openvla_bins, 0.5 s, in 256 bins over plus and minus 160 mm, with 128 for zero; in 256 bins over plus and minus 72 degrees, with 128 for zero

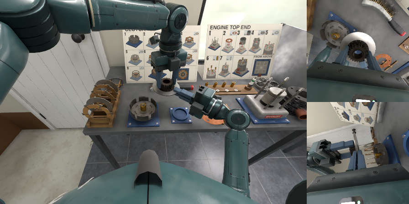R 90 -40 456, -79 -45 42, -1 70 72, 3. L 50 -74 463, 0 70 72, 93 -26 25, 53. Base. Camera 435, 0 -70 -72

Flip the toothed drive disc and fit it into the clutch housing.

128 128 128 128 128 128 36 128 128 128 128 128 128 101 128 128 128
